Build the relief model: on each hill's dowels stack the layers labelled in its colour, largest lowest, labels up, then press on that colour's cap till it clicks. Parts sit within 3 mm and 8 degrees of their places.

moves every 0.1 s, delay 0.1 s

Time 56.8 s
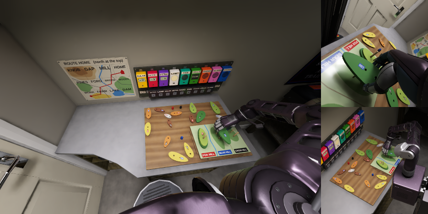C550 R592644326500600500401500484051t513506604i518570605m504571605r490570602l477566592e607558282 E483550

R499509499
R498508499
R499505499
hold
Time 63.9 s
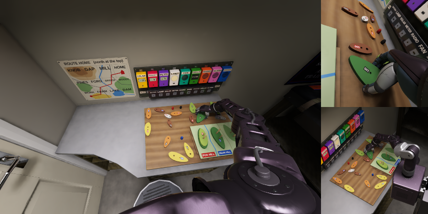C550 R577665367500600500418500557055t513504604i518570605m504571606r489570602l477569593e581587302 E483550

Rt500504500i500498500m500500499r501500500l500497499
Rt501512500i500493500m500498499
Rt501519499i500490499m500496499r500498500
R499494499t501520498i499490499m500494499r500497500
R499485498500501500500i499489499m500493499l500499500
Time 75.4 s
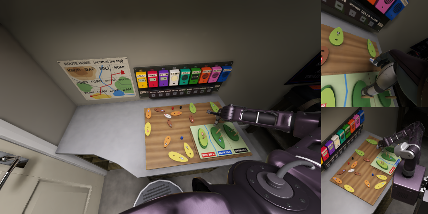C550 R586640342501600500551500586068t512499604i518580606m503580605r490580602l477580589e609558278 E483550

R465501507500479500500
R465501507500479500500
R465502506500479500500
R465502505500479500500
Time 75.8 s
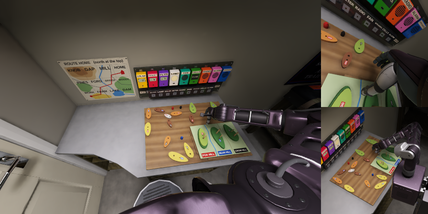C550 R572640345500600500523500597068t512499604i518580606m503580605r490580602l477580589e607561281 E483550

R464501505500479500500e493503513
R464501504500479501500e492502514
R464501504500479501500
R465502502500479500500
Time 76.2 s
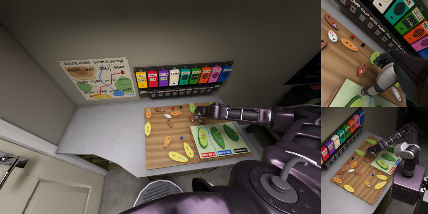C550 R558641348500600500494500600068t512499604i518580606m503580605r490580602l477580589e604562287 E483550

R464502502500480500500
R464502501500479500500
R464501501500479500500
R463501500500479500500
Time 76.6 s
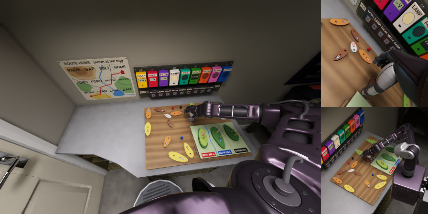C550 R544642348500600499465501594068t512499604i518580606m503580605r490580602l477580589e600564293 E483550

R463501500501480501500
R463502499500479501500e482499520
R463502498500479500500
R462501498500479500500
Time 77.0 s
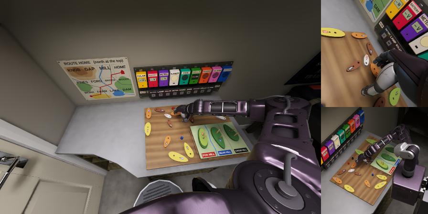C550 R530643349500600500440500580068t512499604i518580606m503580605r490580602l477580589e593565300 E483550

R462501496500479500500
R462501496500479500500
R462502495500479500500
R462502495500479500500e466487524
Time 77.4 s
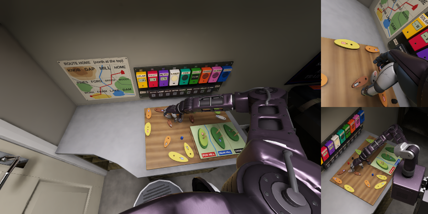C550 R515644347500600500419500558068t512499604i518580606m503580605r490580602l477580589e584564309 E483550

R462501494500479500500e466489521
R462500494501479500500e469499516
R462501493501480500500e473511511
R462502492500479500500
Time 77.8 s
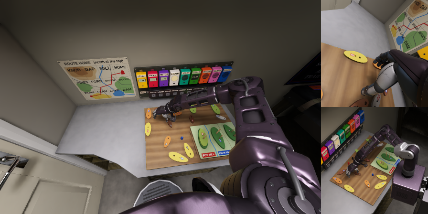C550 R500645346500600500405500532068t512499604i518580606m503580605r490580602l477580589e570562317 E483550

R462502491500479500500
R466501491500482501500
R471501492500485501500
R480500494500489500500
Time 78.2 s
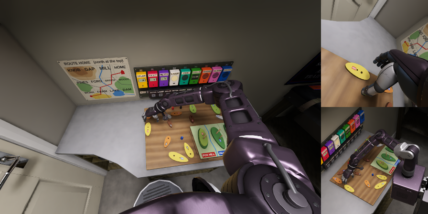C550 R486645343500600500400500508068t512499604i518580606m503580605r490580602l477580589e560568320 E483550

R487500496500493500500
R494500497
R497499498501499500500
R499499499
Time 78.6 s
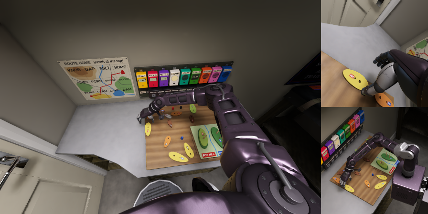C550 R479646341500600499400500494068t512499604i518580606m503580605r490580602l477580589e555571321 E483550

hold
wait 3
R500499498
hold
hold
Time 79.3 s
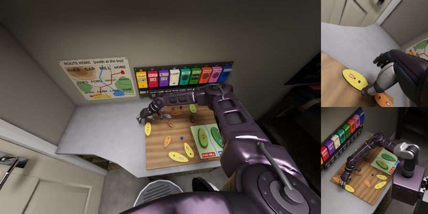C550 R479645341500600500400500494068t512499604i518580606m503580605r490580602l477580589e555571321 E483550

hold
R500511499t500505500i500496500m500495500r500496500l500496502
R500523498
R500531498500499500500i500496500r500496500
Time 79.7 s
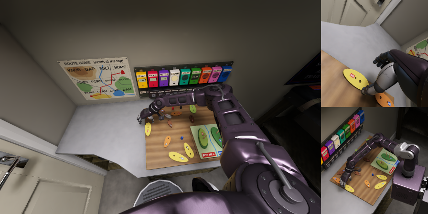C550 R479648341500600500400500494063t512502604i518577606m503577605r490578602l477579590e555571321 E483550

R500531499t500504500m500499500r500497500
R500527499t500510500i500495500m500497500e492518495
R499523498t500501500i500499500m500499500
R499517499t500497500
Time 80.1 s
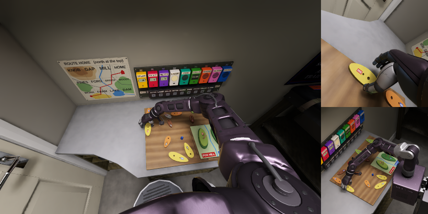C550 R479660341500600500400500493052t513509605i518573606m503574605r490575602l477576591e552580318 E483550

R499512499t500495500
R500508499
R500505499
hold
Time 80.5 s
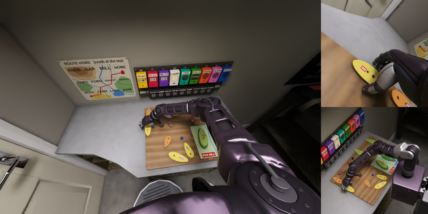C550 R479665341500600500400500493057t512505605i518574606m503574605r490574602l477576591e550584317 E483550

R499500499
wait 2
R499500499t500505500i500496500m500495500r500496500l500495500
hold
Rt500505500i500496500m500495500r500495500l500495500
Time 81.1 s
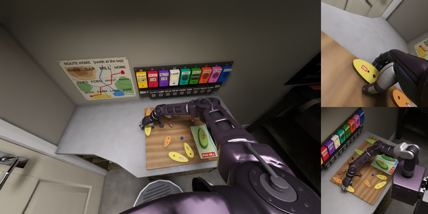C550 R479665341500600500400500493052t513507605i518572606m503571605r490572602l477573592e550585317 E483550

R500500499t500504500i500495500m500495500r500495500l500495500
Rt500504500i500495500m500495500r500495500l500494500
Rt500504500i500495500m500495500r500495500l500495500
Rt500504500i500495500m500495500r500495500l500495500
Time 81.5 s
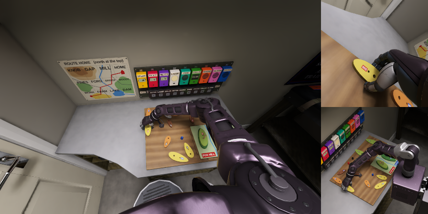C550 R479666341500600500400500493042t513511605i518566606m503565605r490566602l477566592e550585316 E483550

Rt500499500i500499500m500499500r500494500l500496500
Rt500507499i500497499m500499499
Rt501515498i499494499m500498499
Rt501520497i499491499m500496499r500497499
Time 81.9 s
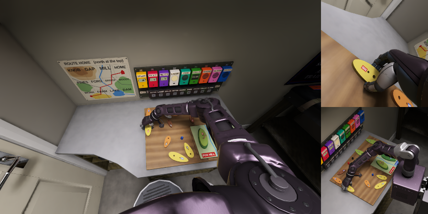C550 R479666341500600500400500493041t513511605i518564605m503564605r490561603l477561592e550585316 E483550

R499492499
R499478499t500519496i500489498m500493499l500498500
R499461499
R500449499e514461511
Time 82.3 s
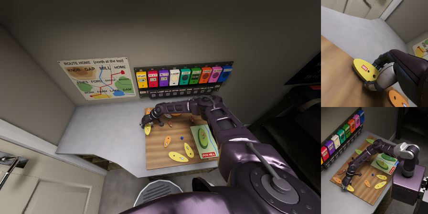C550 R479662341500600500400500493039t513513605i517565606m503564605r490561602l477561592e551583317 E483550

R500447499m501494499e514460509
R499453498e511466506
R499467498
R499484499
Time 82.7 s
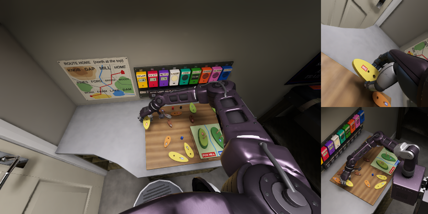C550 R479640341500600500400500493039t513513605i518564605m504564605r490561602l477559592e556568321 E483550

hold
hold
hold
R500500498
hold
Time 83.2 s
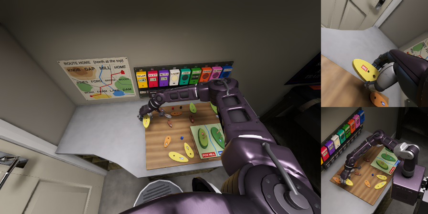C550 R479638341500600500400500493039t513513605i518564605m504564605r490561602l477559592e557566321 E483550

B496501500
B486503500
B471505500
B457508500
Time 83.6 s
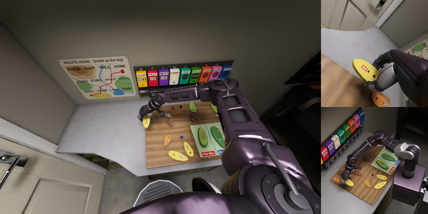C550 R479639340500600499400500493039t513513605i518564605m504564605r490561602l477559592e557565321 E483550

B448509499
Rt499519496 B443510499
B444510500
B449510500
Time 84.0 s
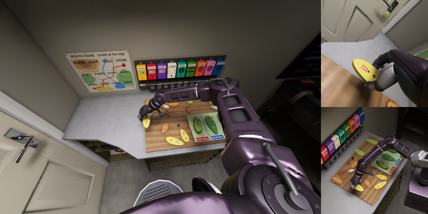C550 R479638341500600500400500493039t513513604i518564605m504564605r490561602l477559592e557565325 E483550

B458508499
B471505499
B487502500
hold
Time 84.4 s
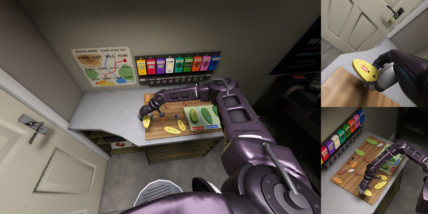C550 R479638342500600501400500493039t512513604i518564605m504564605r490561602l477559592e557566324 E483550

hold
hold
hold
hold
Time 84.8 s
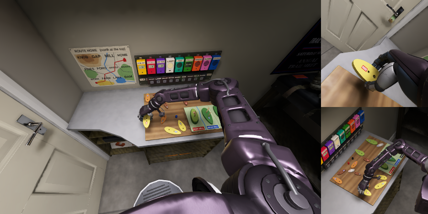C550 R479639341500600500400500493039t512513604i518564605m504564605r490561602l477559592e557565320 E483550

hold
hold
hold
hold
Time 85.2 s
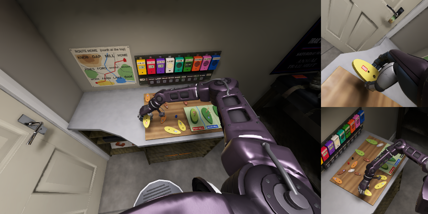C550 R479638341500600500400500493039t512513604i518564605m504564605r490561602l477559592e557566321 E483550

hold
R501499499500501500500
R502499500500503500500
hold
hold
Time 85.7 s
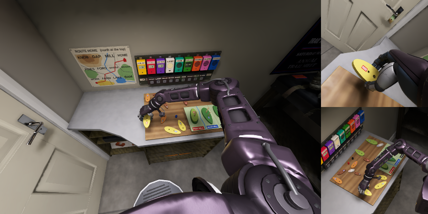C550 R480638341500600500400500495039t512513604i518564605m504564605r490561602l477559592e557565321 E483550

hold
R504499503500506500500
R509500507500512500500
R515500510500517500500
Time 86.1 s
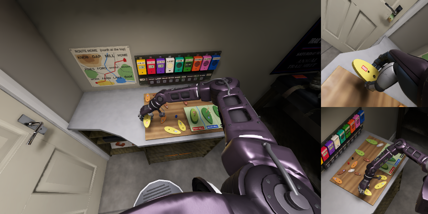C550 R481638342500600500400500498039t512513604i518564605m504564605r490561602l477559592e558565321 E483550

R517499511500520500500
R517499511500521500500
R517499511500521500500
R517500510500521500500
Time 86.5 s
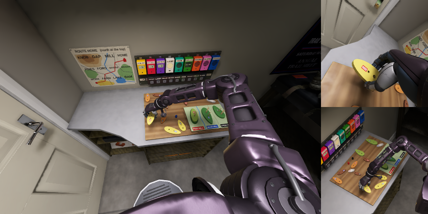C550 R487639346500600500403500524039t512513604i518564605m504564605r490561602l477559592e562560320 E483550

R517500509500521499500
R517500510500522499500
R518499510501522500500
R518499509501521500500
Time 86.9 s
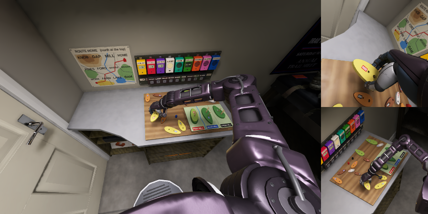C550 R494639351500600500414500551039t512513604i518564605m504564605r490561602l477559592e568561318 E483550

R517500509500521500500
R517500508500521500500
R517500508500521500500e510504494
R517500507500521500500
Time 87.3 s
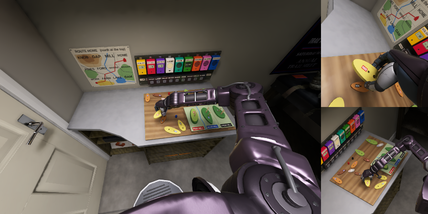C550 R501639355500600500433500574039t512513604i518564605m504564605r490561602l477559592e573566315 E483550

R517499507500521500500
R518500506500521500500
R518500506500521500500
R518500506500521499500
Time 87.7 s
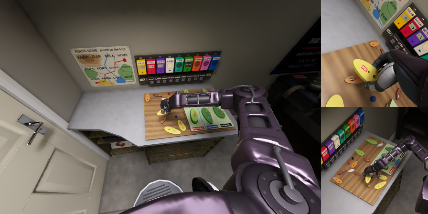C550 R509639358500600500457500590039t512513604i518564605m504564605r490561602l477559592e576568313 E483550

R518499506500521499500t501519496m499494498
R518500505500521499500
R518500505501521500500
R518500504501521500500e500500500
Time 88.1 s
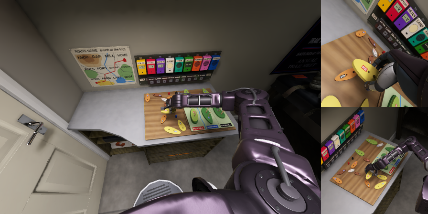C550 R516639361500600499485501599039t513513604i518564605m503563605r490561602l477559592e577569312 E483550

R518499504500521500500
R518499504500521500500
R518500503500521500500
R518500502500521499500
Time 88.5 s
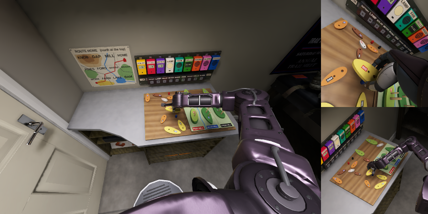C550 R524639363500600500515500599039t513513604i518564605m502563605r490561602l477559592e578570312 E483550

R518500502500521499500
R518499502500521500500e498497502
R518499502500521500500e497491504
R518499502500521500500e495488506
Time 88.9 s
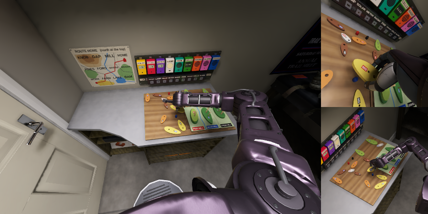C550 R532639364500600500543500590039t513513604i518564605m502563605r490561602l477559592e577570312 E483550

R518500501500521499500e494488506
R519500500500521499500e494487506
R519499500500521499500e495487505
R519499500500521500500e493488506
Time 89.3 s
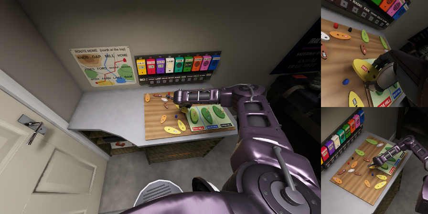C550 R539640365500600500567500574039t513513604i518564605m502563605r490561602l477559592e575566314 E483550

R519499499500521500500e494487505
R519500499500521500500e493487505
R519499499500521500500e493488505
R519499498500521499500e493488504
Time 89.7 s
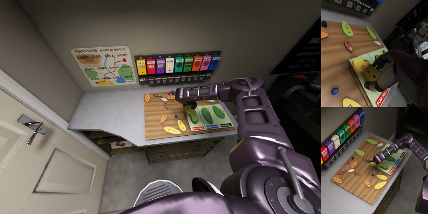C550 R547640365500600500586500551039t513513604i518564605m502563605r490561602l477559592e572561316 E483550

R519499497500521499500e491488505
R519499497500521500500t499519496m501494498e493492504
R519499498500521500500e496497502
R519500497499520500500
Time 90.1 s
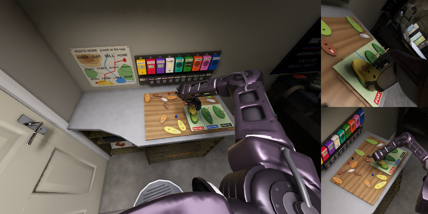C550 R555639365500600500597500524039t513513604i518564605m503563605r490561602l477559592e569556318 E483550

R517501496500518500500
R512503497500513500500
R505504498
R501504498500502499500
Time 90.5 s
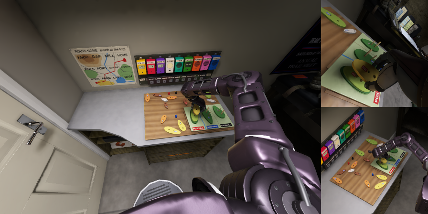C550 R562640364499600500600501499039t512513604i518564605m503563605r490561602l477559592e569558318 E483550

R500504498
hold
hold
hold
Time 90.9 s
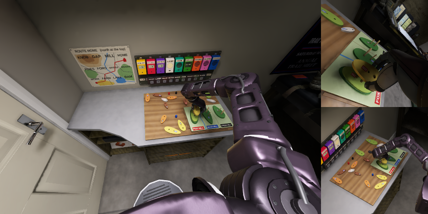C550 R563642364500600500600500497039t512513604i518564605m503563605r490561602l477559592e569559318 E483550

R500501500500501500500
R500503500
R499504500500501501500
R499505500
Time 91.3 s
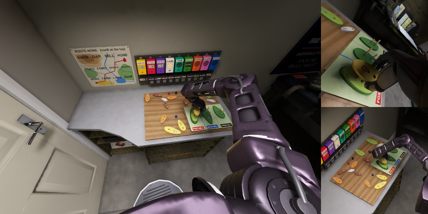C550 R563643364500600500600500497039t512513604i518564605m503563605r490561602l477559592e568560318 E483550

R499507499e495503502
R500509499
R499509499t501519497m500494499
R499508499
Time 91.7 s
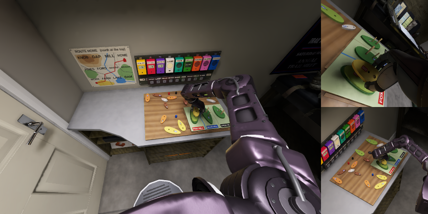C550 R563647365499600499600501496039t512513604i518564605m503564605r490561602l477559592e566561319 E483550

R499505499
hold
hold
hold
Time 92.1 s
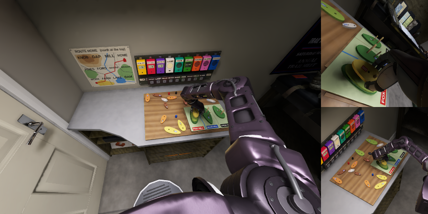C550 R563649365499600500600501496039t512513605i518564605m503564605r490561602l477559592e565563319 E483550

R499505499
R499511499
R499515499
R499514499
R499511499
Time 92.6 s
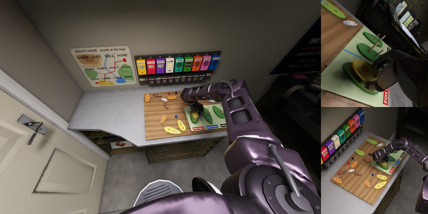C550 R563652365499600499600501496039t512513605i518564605m503564605r490561602l477559592e564566319 E483550

R499507499
hold
hold
hold
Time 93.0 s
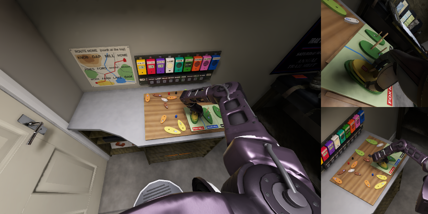C550 R563656365499600499600501496039t512513605i518564605m503564605r490561602l477559592e562569319 E483550

R499500499t501510498i500495499m500497499r500499500
R499501499t499500500i500499500m500499500r500499500
Rt500498500i500502500m500502500r500502500l500502500
Rt500496500i500504500m500504500r500504500l500505500
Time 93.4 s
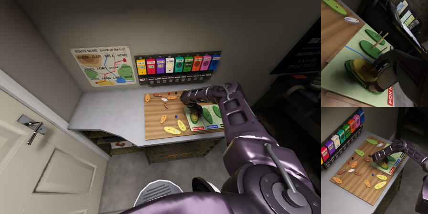C550 R563656365499600500600501496041t512511604i518565605m503564605r490562602l477559592e562569319 E483550

Rt500493500i500508500m500509500r500512500l500513500
R500497499i500507500l500513500
R500489498t501497500i500504500m501504500r500507500
R500479498t501500500
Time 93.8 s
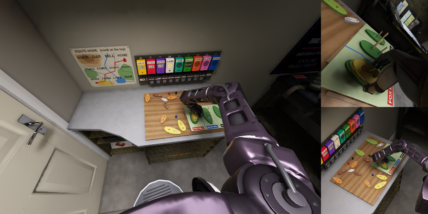C550 R563656365499600500600501496055t512505605i518572605m503573605r489573602l476573592e563569319 E483550

R500469499
R500463499e512473499
R499466499
R499473499500500499500
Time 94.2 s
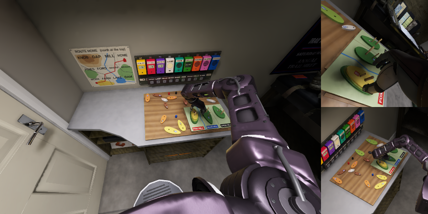C550 R563644365499600500600501496055t513505605i518573605m504573605r489574602l477575592e567561318 E483550

R499485499e502489500
hold
hold
hold
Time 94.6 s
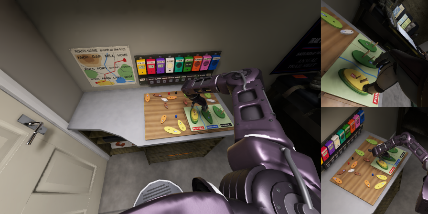C550 R563638365500600500600500496055t513505605i518573605m504573605r489574602l477575592e568555318 E483550

hold
B502495500
B505488500
B508479500
B511470500
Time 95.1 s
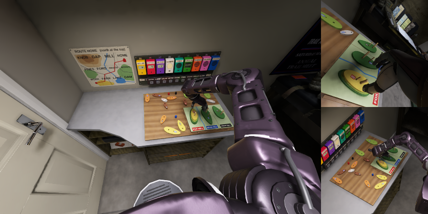C550 R563638365500600500600500496055t513505605i518573605m504573605r489574602l477575592e569555319 E483550

B514462501
B516455501
B518450501
B520446501
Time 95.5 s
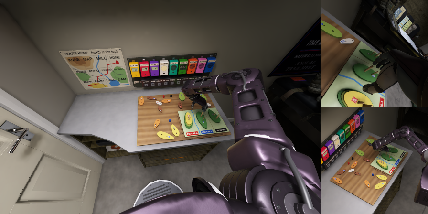C550 R563638365500600500600500496055t513505605i518573605m504573605r489574602l477575592e569555319 E483550

B521443500
R499499499 B521441500
B521442501
B521443501
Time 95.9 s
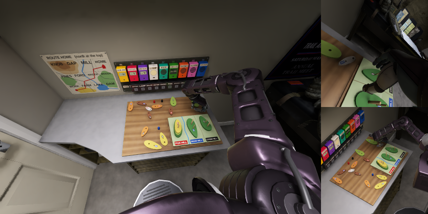C550 R563638365500600500600500496055t513505605i518573605m504573605r489574602l477575592e568555318 E483550

B520445501
B519449501
B517455501
B515460500
